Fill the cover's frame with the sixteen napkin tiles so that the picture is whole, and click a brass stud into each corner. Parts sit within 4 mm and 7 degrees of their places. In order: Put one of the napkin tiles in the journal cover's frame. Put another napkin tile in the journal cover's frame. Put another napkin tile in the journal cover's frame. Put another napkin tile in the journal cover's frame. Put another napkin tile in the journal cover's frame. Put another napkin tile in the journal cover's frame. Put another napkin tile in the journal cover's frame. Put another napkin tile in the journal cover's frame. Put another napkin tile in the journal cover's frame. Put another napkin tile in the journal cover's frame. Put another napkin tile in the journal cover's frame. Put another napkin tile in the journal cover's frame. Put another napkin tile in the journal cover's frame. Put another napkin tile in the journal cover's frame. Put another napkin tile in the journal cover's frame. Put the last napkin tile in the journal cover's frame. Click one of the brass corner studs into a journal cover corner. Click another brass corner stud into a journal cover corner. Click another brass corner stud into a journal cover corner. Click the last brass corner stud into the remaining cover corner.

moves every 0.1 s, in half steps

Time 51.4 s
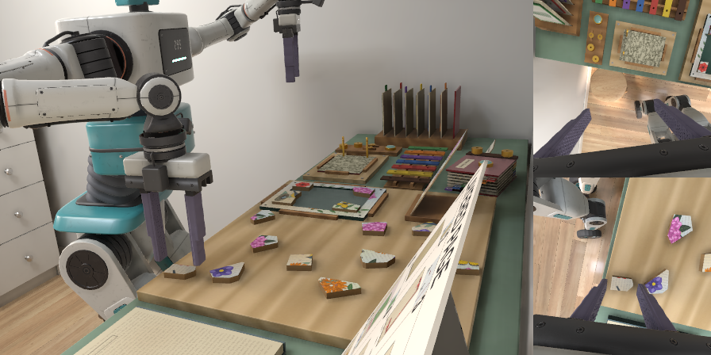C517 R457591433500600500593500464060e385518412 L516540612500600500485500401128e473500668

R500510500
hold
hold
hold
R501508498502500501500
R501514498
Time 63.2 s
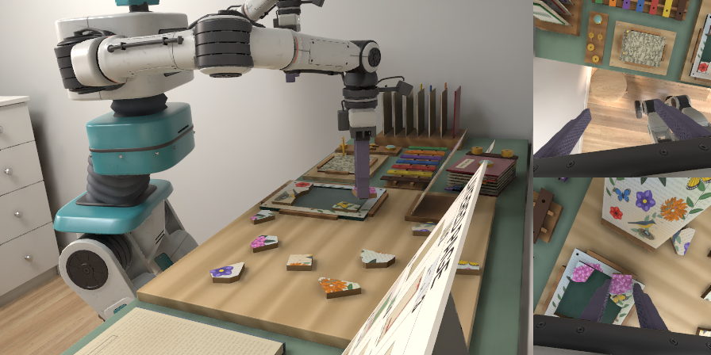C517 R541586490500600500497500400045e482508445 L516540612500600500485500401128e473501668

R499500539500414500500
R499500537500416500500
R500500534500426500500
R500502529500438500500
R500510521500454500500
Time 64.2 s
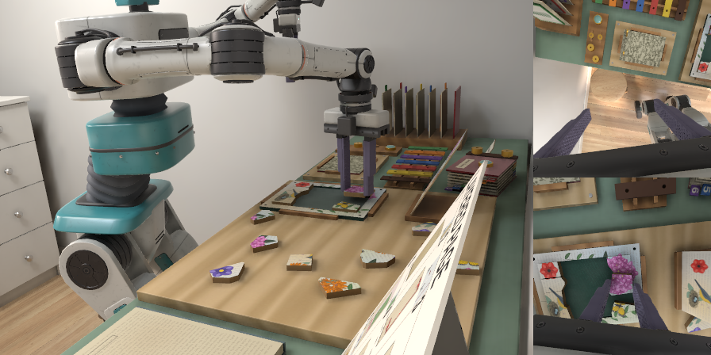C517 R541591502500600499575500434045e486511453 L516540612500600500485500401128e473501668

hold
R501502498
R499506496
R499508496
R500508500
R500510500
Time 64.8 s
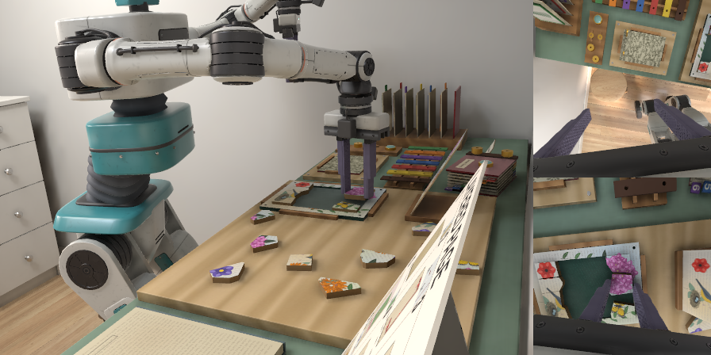C517 R541592502500600500575500434045e486512452 L516540612500600500485500401128e473501668

R500510500
R500508500
R500506500
R502504501
hold
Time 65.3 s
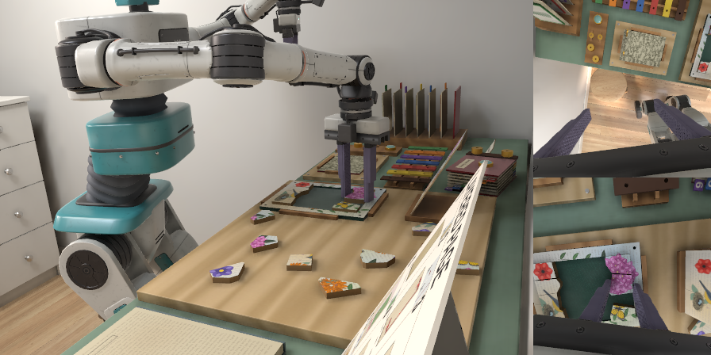C517 R541594502500600499575500434045e486513453 L515540612500600500485500401128e473501668

R502500501
R502500501500500500510
R502500501500500500506
hold
hold
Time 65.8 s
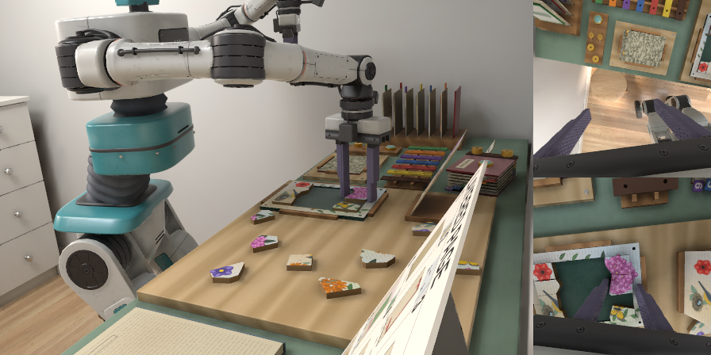C517 R542594502500600499575500434055e487513453 L516540612500600500485500401128e473501668

hold
hold
hold
hold
R500490500
R496478499e497482495
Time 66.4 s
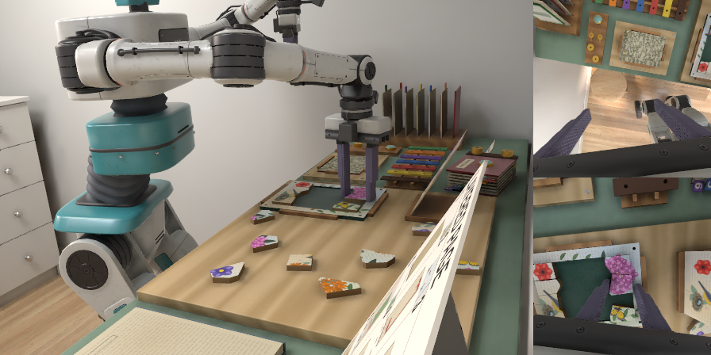C517 R542593502500600499575500434051e486513453 L516540612500600500485500401128e473501668

R480468496500504500503e488476478
R459464490500510500500e482474463
R431476481500516500500e469478443
R408490474500520500500e460486431
R397500473502520501500e453490429
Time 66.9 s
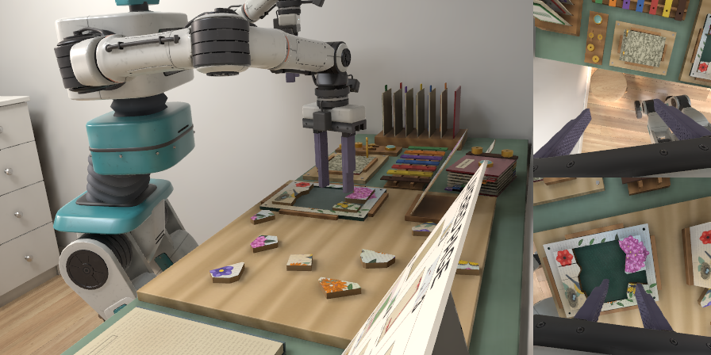C517 R527586498501600499567499426054e480507441 L516540612500600500485500401128e473501668

R397500475502522501500
R395502474499522502500
R399500474499522502500
R409500476501520502500
R423504479499516502500
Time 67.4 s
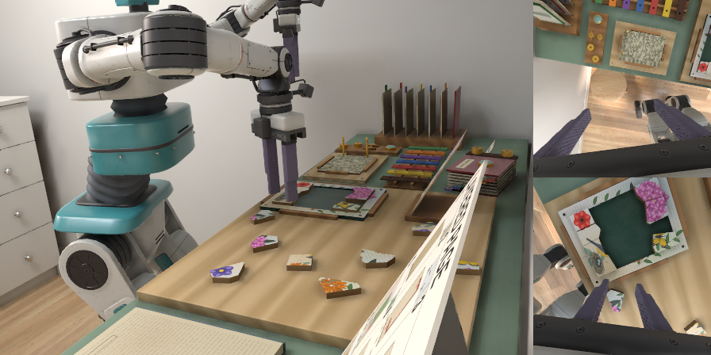C517 R499586491502600501551500414054e466506425 L515540612500600500485500401128e473501668

R444514485499510504500
R467522492499506502500
R484522497499504502500
R496516499
R500508500
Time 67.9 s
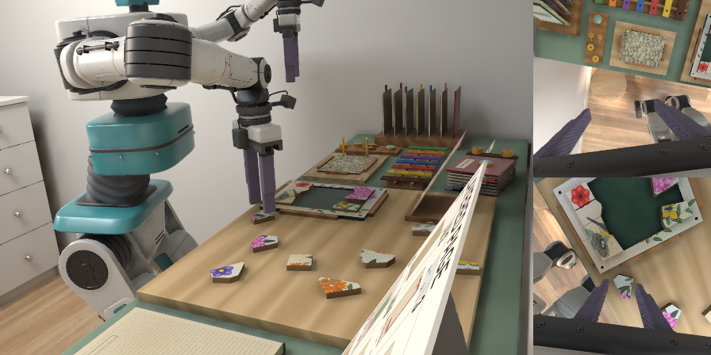C517 R490591489500600500545500411054e462508421 L515540612500600500485500401128e473501668

hold
hold
R502510501
R502518499
R501518498502498501500e501500502
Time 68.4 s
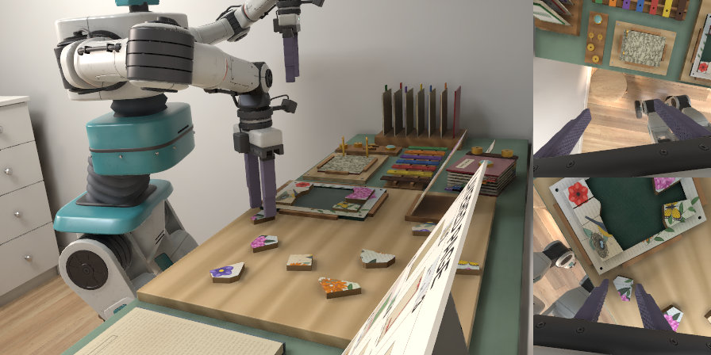C517 R490593489500600500545500411054e462509422 L516540612500600500485500401128e473501668

R500512500e501496502
R502506501500500500500e503502503
R500504500500500500460
R500500500500500500460
R500500500500500500460
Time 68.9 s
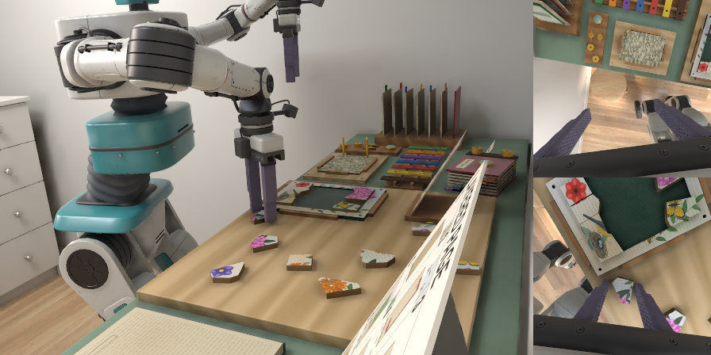C517 R490595489500600500546501411054e462509422 L516540612500600500485500401128e473500668

hold
R500500500500500500460
R500500500500500500490
R500498500500500500490
R500488500500500500490
R501476502500498500500
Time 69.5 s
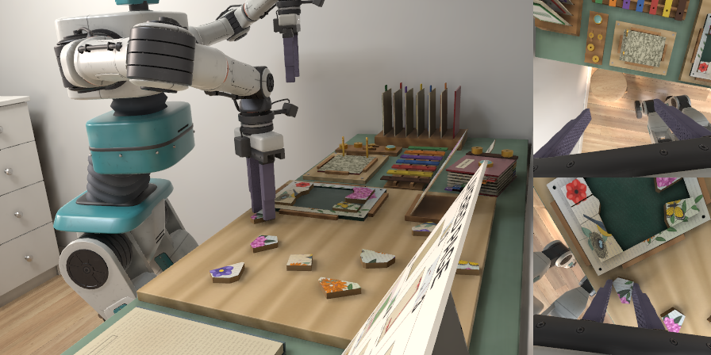C517 R491594489500600500546500411040e462509422 L516540612500600500485500401128e473500668

R510468507500484500500
R523466515500464500500
R540474527500440500500
R553484537500422500500
R557494540500414500500
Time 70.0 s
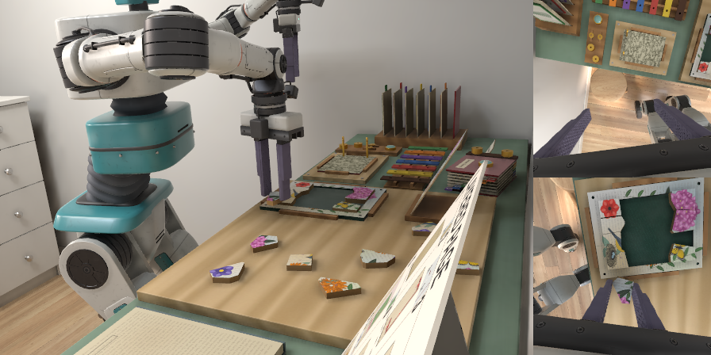C517 R499587495499600500579501439040e469506427 L515540612500600500485500401128e473500668

R559500541500412500500e544496549
R559500541501412498500
R559500541501412498500
R557500540501412498500
R559500541501412498500
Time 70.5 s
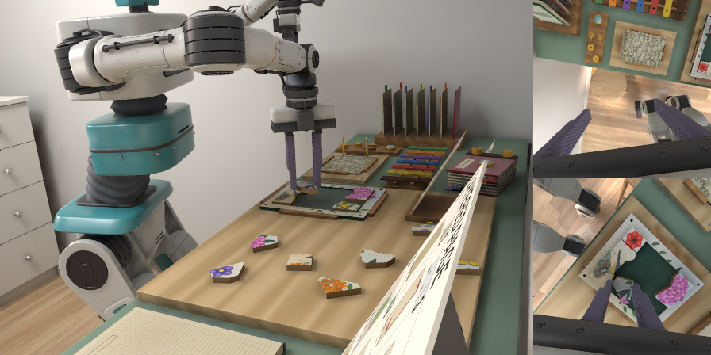C517 R515587506499600500598501519040e480506441 L516540612500600500485500401128e474501668

R559500541501412498500
R557500538500414500500
R552500535501422498500
R543502530501434498500
R530510519501452498500
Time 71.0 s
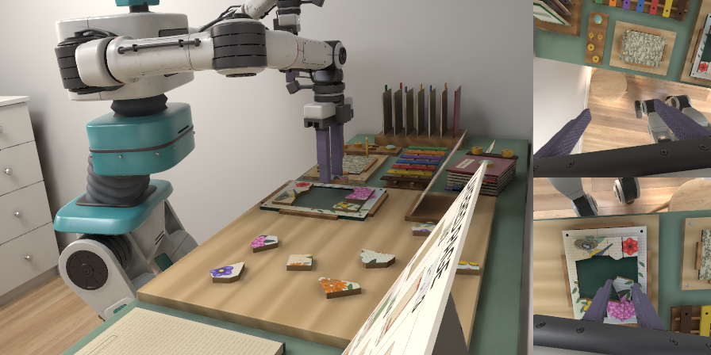C517 R530587516499600500558501582040e488509456 L516540612500600500485500401128e474501668

R519516512501470498500
R509518505500486500500
R501516502
R500510500
hold
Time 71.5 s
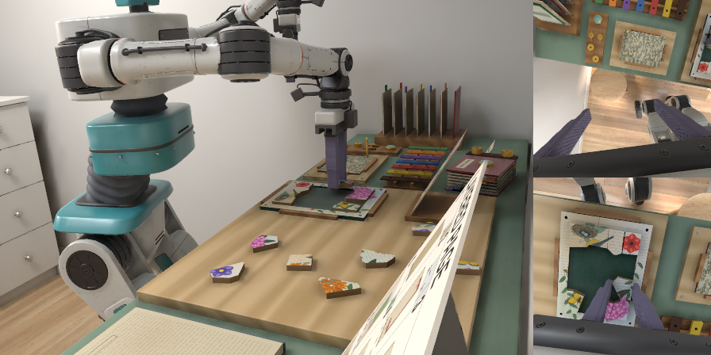C517 R533591518499600500546501589040e489512459 L516540612500600500485500401128e474501668

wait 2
R500500500
R500502500
R500506500
R500508500500498500500
R500510500
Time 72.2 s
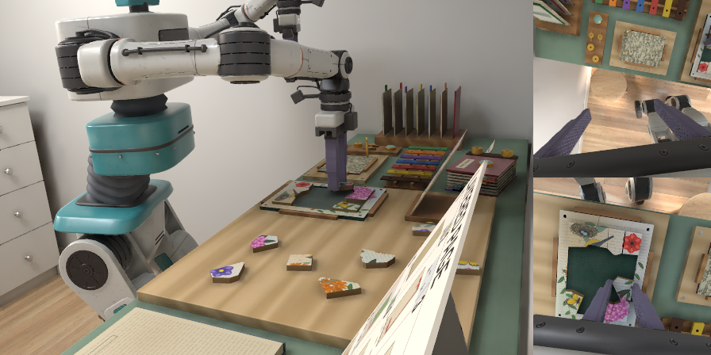C517 R533592518500600500545500589040e489512459 L516540612500600500485500401128e474501668

R500510500
R500508500
R500506500
hold
R502502501
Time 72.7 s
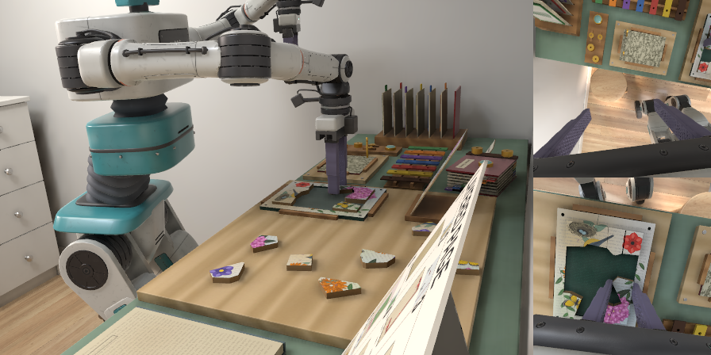C517 R533594518500600500545501589040e489513459 L516540612500600500485500401128e474501668

R502500501
R502500501500500500510
R500500500500500500506
R500500500
hold
hold
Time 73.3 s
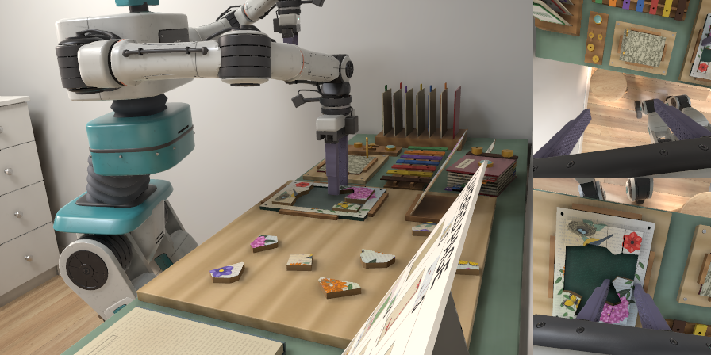C517 R533594518500600500545501589046e489514459 L516540612500600500485500401128e474501668

hold
hold
hold
R500488500
R499476496500504500507
R496468478500518500500e491472476
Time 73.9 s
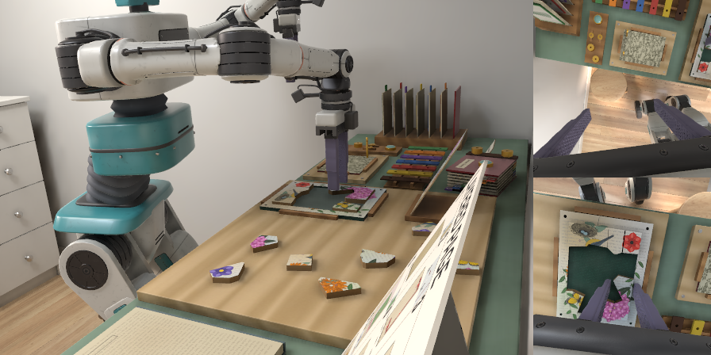C517 R533590517500600500548500588049e489512459 L516540612500600500485500401128e474501668

R493466454500538500500e485472460
R490478424500564500500
R487492398500586500500
R484500387500596500500
R482500386500596500500
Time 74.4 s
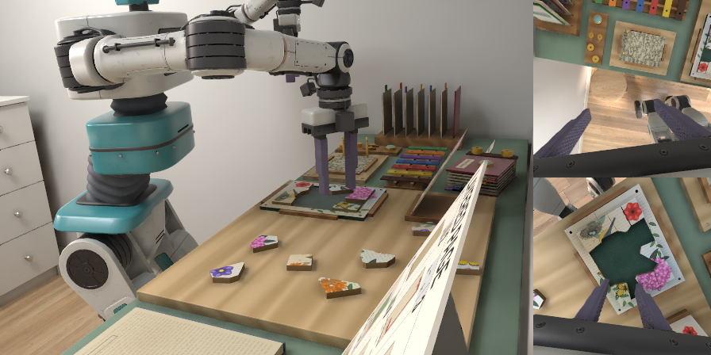C517 R529586492500600500594500533053e480508440 L516540612500600500485500401128e473500668

R482500388499596502500
R484500388499596502500
R484500387499596502500e442494443
R484500387500596500500e442492449
R484500387498596499500
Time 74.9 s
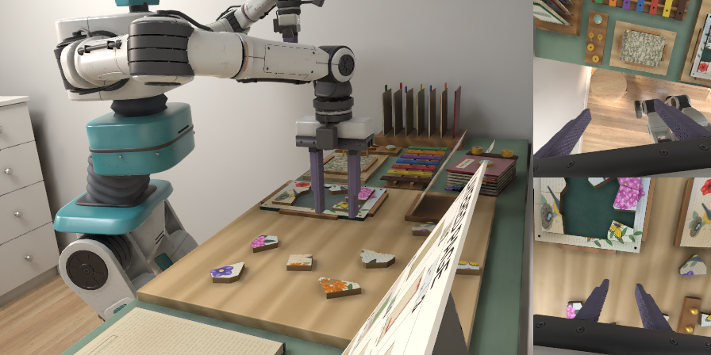C517 R524586460500600501583500444053e463507422 L516540612500600500485500401128e473501668

R484500387498596501500
R482502386499596502500
R482500388498596499500
R484500388498596499500
R486500389498592499500
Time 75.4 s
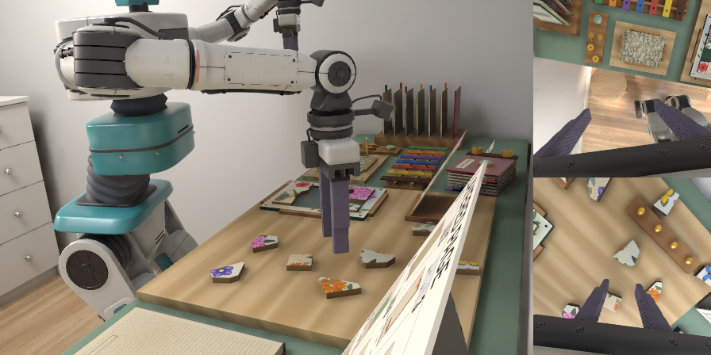C517 R519586429500600500504500400053e448508413 L515540612500600500485500401128e473501668

R487500400499584502500e474500488
R488502417499572502500e483498493
R491512441498550499500e489502495
R497520463498530499500
R499520483498514499500
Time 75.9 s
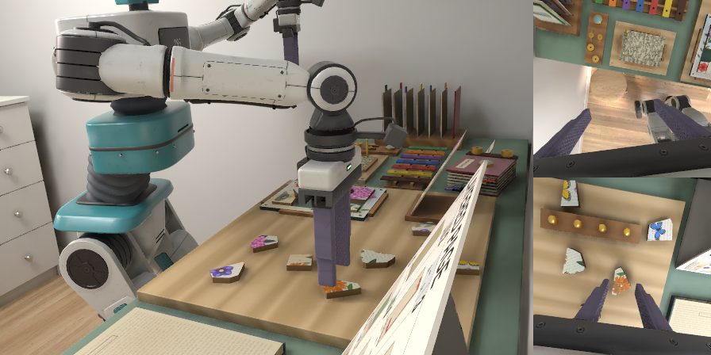C517 R517589411500600500454500411053e443509411 L515540612500600500485500401128e473500668

R499518496
R500510500
hold
hold
R499508502
R501516502
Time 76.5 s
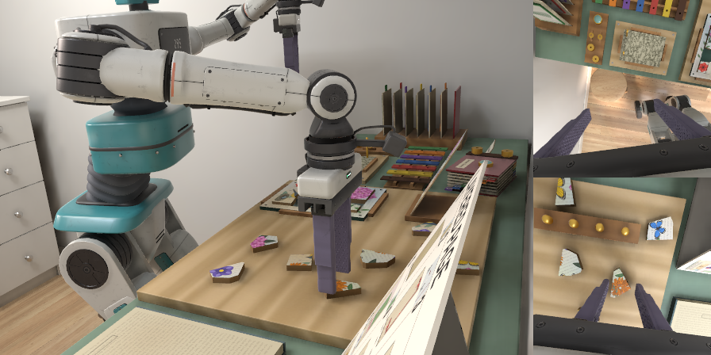C517 R517592411500600500454500411053e443510411 L515540612500600500485500401128e473500668

R501518502
R499514502
hold
R500502500500500500460
R501500498500500500460
R500500500500498500460
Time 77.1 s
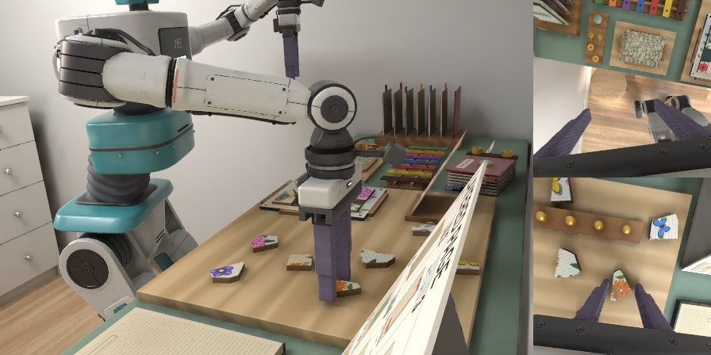C517 R517595411500600500454500411053e444511411 L516540612500600500485500401128e473500668

hold
R500500500
R500500500500500500490
R500498500500500500490
R500488500500500500490
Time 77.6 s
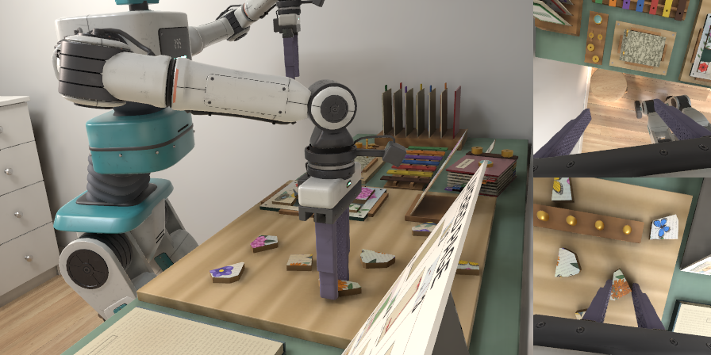C517 R517594411500600500455500411040e444511411 L516540612500600500485500401128e473500668

R501476504501502498500
R501468523500506500500
R501466546500510500500
R503474578500516500500
R502486605502522501500
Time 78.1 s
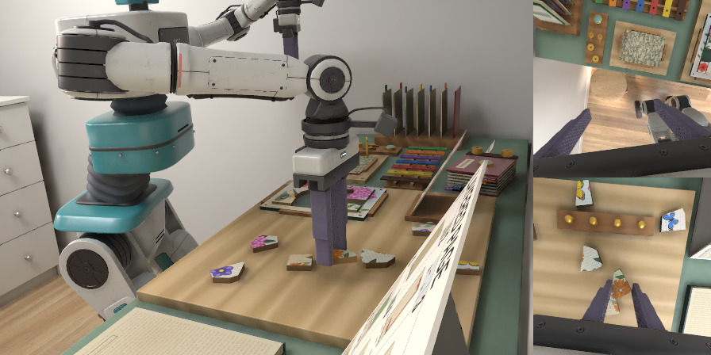C517 R517587425501600499446500416040e443509411 L515540612500600500485500401128e473500668

R502494618501526502500e531486516
R502498618502526501500 Le498500501
R502500616500526500500
R502500618500526500500
R502502618502526501500
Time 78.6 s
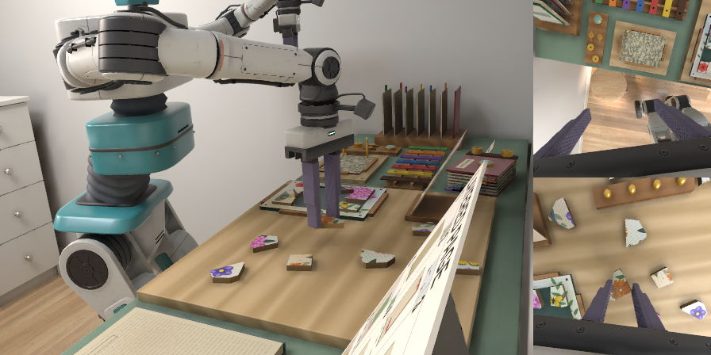C517 R518586458500600499427499432040e455505417 L515540612500600500485500401128e473500668

R504500618502526501500
R502500618502526501500
R503500614502524501500
R502500603502522501500
R503502587500520500500
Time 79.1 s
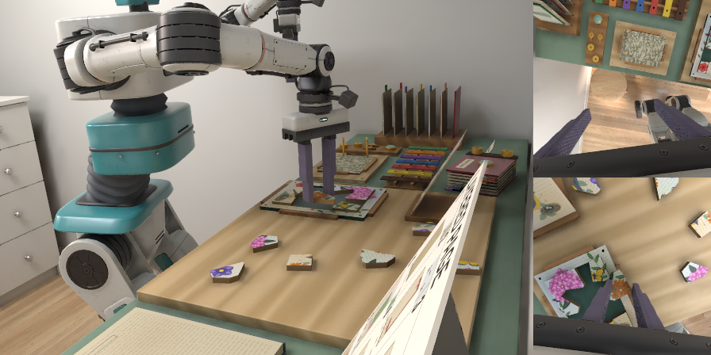C517 R519586489499600500413499450040e471505430 L516540612500600500485500401128e473500668

R502508561501514498500
R502516536501508498500
R499518516
R499516504
R500510500502500501500
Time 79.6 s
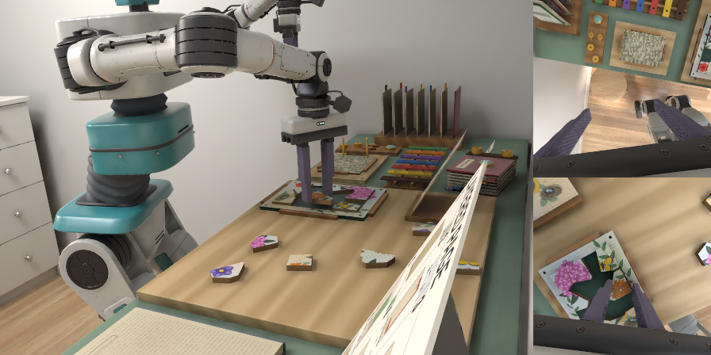C517 R519590496500600500411500455040e477507436 L516540612500600500485500401128e473500668

hold
hold
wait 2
R502502501500498500500
R502506501
R500510500
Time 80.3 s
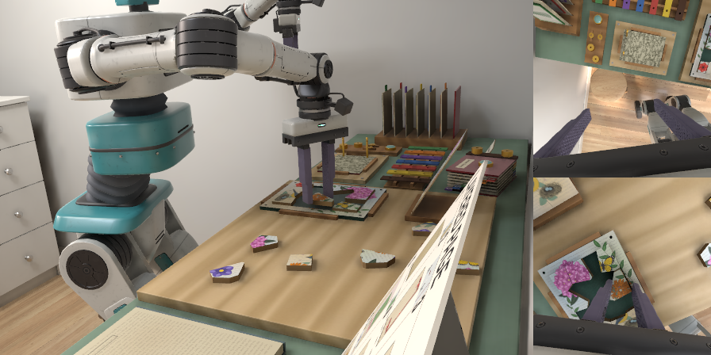C517 R520591496500600500411500454040e477507436 L516540612500600500485500401128e473500668

R500510500
R500510500
R500508500
R500506500
hold
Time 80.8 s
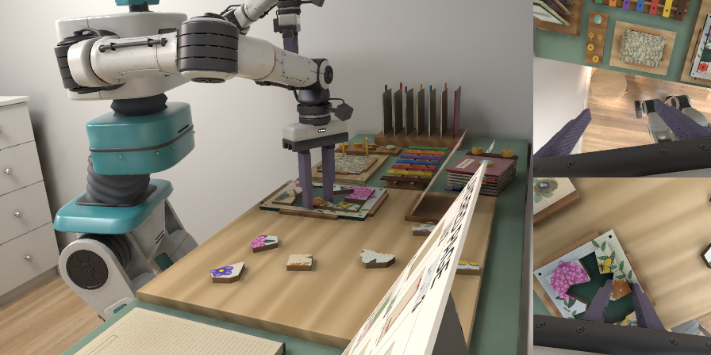C517 R519594496500600500411500454040e477509436 L516540612500600500485500401128e473500668

hold
R501500498
R499500498500500500510
R498500499500500500506
R500500500
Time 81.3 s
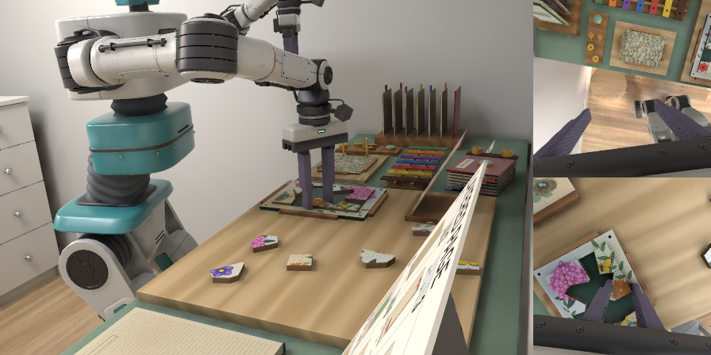C517 R519594495500600500411500454040e477509436 L516540612500600500485500401128e473500668

hold
hold
hold
hold
hold
R500490500
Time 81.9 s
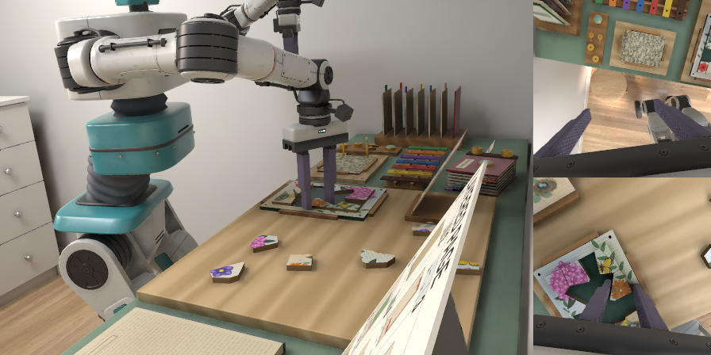C517 R519594495500600500411500454046e477509436 L516540612500600500485500401128e473500668

R499478496500500500505
R494466477500506500500
R488464450500514500500
R482478415500524500500
R476494388500532500500e432492435
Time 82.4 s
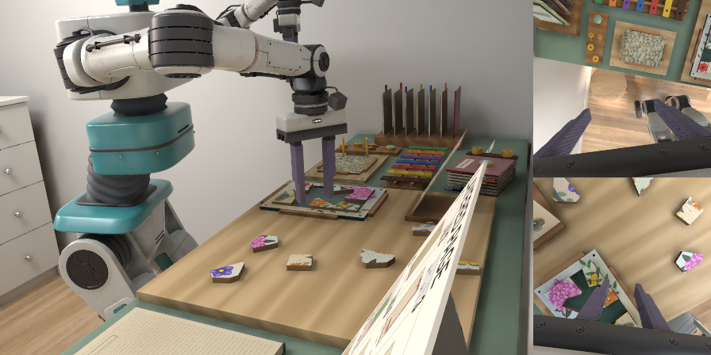C517 R516586481500600500406500467051e469505428 L516540612500600500485500401128e473500668

R473500377499536502500
R473500377499536502500
R473502377498536501500
R473500381498536499500
R476498392498532499500
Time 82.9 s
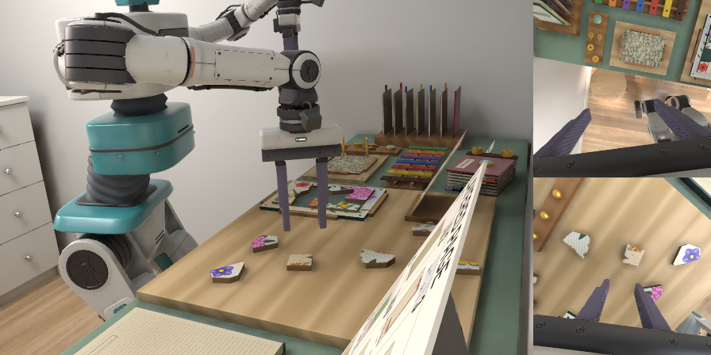C517 R508587447500600500400500501051e446507412 L515540612500600500485500401128e473500668

R480502408498526501500
R486512435499518502500
R491522462500510500500
R497522482498506499500
R499516496
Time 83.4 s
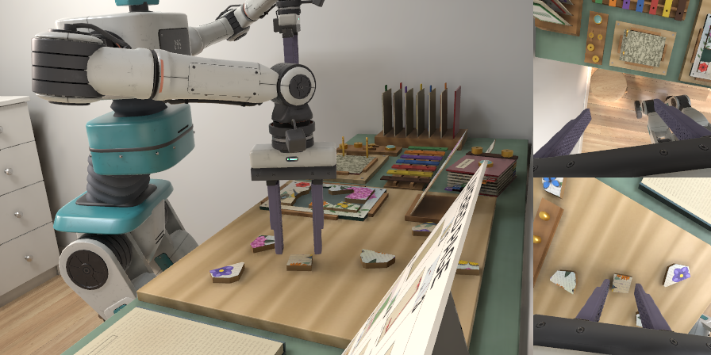C517 R505591435500600500401500514051e436509408 L515540612500600500485500401128e473500668

R502508501
hold
hold
R500510500
R498518499502498501500e500500500
